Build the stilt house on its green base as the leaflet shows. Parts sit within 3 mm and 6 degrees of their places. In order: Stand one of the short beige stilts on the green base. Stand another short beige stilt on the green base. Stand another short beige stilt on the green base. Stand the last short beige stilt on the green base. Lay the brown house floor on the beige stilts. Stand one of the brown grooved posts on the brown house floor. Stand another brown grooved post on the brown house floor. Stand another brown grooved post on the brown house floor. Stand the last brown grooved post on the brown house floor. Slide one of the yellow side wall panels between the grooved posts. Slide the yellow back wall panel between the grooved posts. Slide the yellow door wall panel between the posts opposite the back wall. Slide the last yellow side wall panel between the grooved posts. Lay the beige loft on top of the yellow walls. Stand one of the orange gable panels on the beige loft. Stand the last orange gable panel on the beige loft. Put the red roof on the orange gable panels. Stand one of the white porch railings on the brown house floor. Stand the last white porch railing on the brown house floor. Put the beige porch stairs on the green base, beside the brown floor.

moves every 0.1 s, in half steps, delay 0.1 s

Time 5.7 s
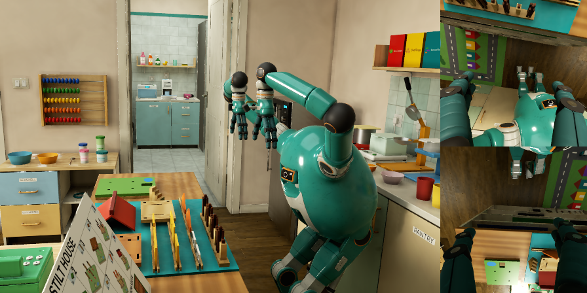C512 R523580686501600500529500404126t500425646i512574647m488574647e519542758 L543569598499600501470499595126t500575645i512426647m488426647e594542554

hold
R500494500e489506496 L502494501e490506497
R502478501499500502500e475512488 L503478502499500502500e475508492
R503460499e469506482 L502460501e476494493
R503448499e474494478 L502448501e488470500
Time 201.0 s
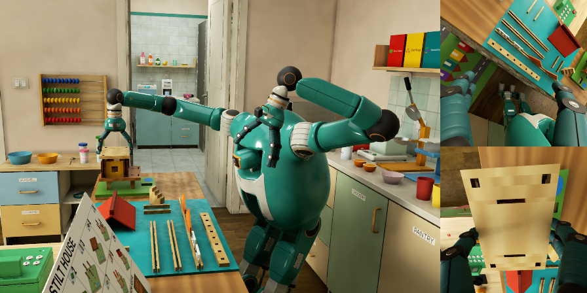C512 R392602674500600501598500519114t500434646i512565647m488565647e442556727 L531566544461592503435470570126t500575645i512427647m488427647e621544537

R500510500
R500510500
R500510500
R500508500
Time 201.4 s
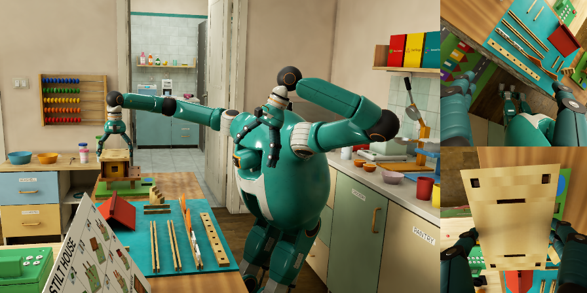C512 R392605674500600501598500519114t500434646i512565647m488565647e442557728 L531566544461592503435470570126t500575645i512427647m488427647e620544537

R500504500
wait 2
Rt500515502i500488502m500488502
R500502500t500501500i500499500m500499500
Rt500499500i500501500m500501500
R500500500t500498500i500502500m500502500
Rt500497501i500503501m500503501
R500496500t500497501i500506500m500505500
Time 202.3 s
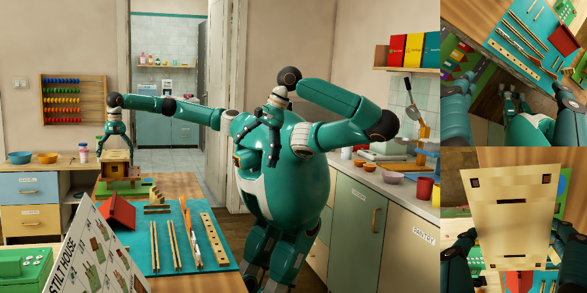C512 R392605674500600501598500519119t500431646i512567647m488567647e442558728 L531566544461592503435470570126t500575645i512427647m488427647e620544537

R500488500t500495500i500505500m500505500
R500478500
R500466500i500501500
R500456500
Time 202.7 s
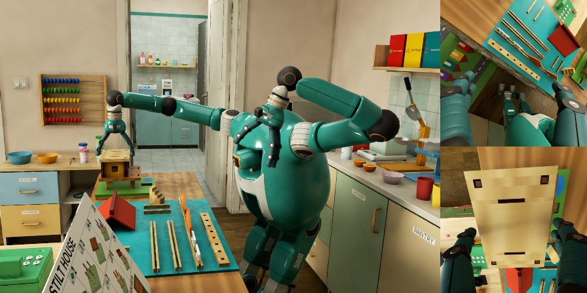C512 R392603675500600501598500519126t500426646i512573647m488573647e442557728 L531566544461592503435470570126t500575645i512427647m488427647e620544537

R500460500
R500472500
R500488500
R500496500
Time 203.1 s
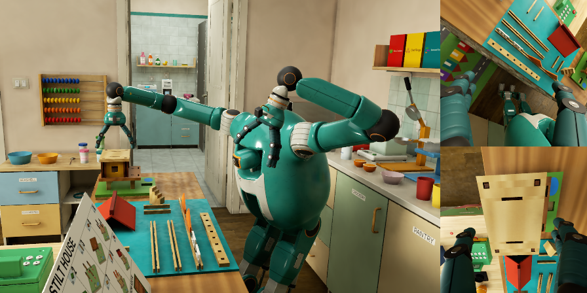C512 R392595675500600500598500519126t500425646i512574647m488573647e442554726 L531566544461592503435470570126t500575645i512427647m488427647e621544537

hold
hold
R505480497t500508500i500492500m500492500
R514464490t500512500i500488500m500489500
R539472470497500497500t500510499i500489499m500490499
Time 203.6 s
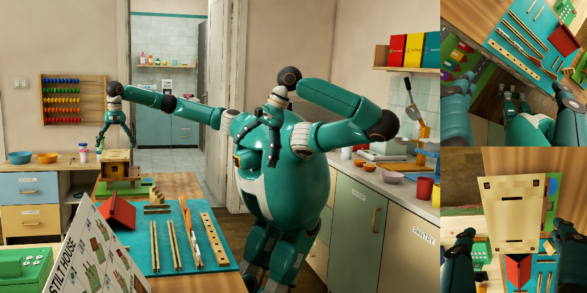C512 R392593674500600501598500519126t500427646i512571647m488571647e442553726 L530566545461592503435470570126t500575645i512427647m488427647e620544537

R565492451493500496500t500508499i500489499m500490499
R579510443491500495500t500507500i500488500m500489500
R581518442491500495500t500506500i500487500m500488500
R584522438491500495500t500506500i500487500m500488500
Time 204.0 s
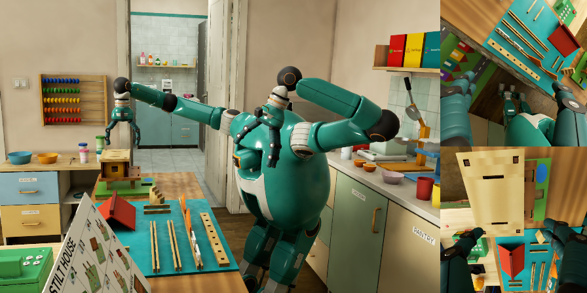C512 R404590665501600496598499519099t500440646i512556646m488557647e443553727 L531566544461592503435470570126t500575645i512427647m488427647e620544537

R584522438491500495500t500507500i500488500m500489500e499502497
R584524438489498495500t500508500i500488500m500488500
R582526440489500495500t500509500i500488500m500488500
R582530440491500495500t500509500i500488500m500488500
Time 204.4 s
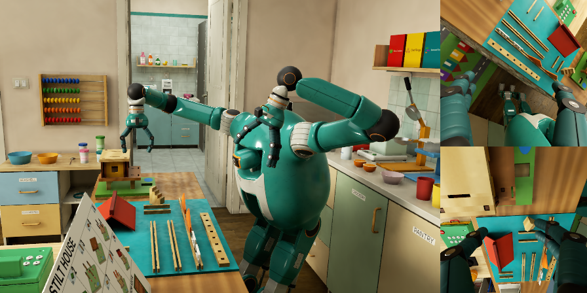C512 R422595651504599490598498520076t500448646i512541646m488542647e442554726 L531566544461592503435470570126t500575645i512427647m488427647e621544537

R581532442491500495500t500509500i500489500m500488500
R582532440491500495500t500509500i500495500m500495500
R582532440491500495500t500511500i500495500m500495500
R579532441491500495500t500512500m500496500
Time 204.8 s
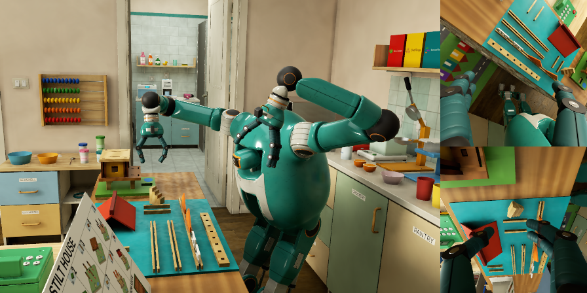C512 R440602638507598483598496519052t500459646i512528647m488530647e440557721 L531566544461592503435470570126t500575645i512427647m488427647e620544537

R579534441490500497500t500502500i500499500m500498500e490514457
R581532442490500497500t500506499i500494499m500493499e491514449
R579532441491500495500i500499500m500499500e492518445
R571542447491500495500t500507498i500496499m500496499
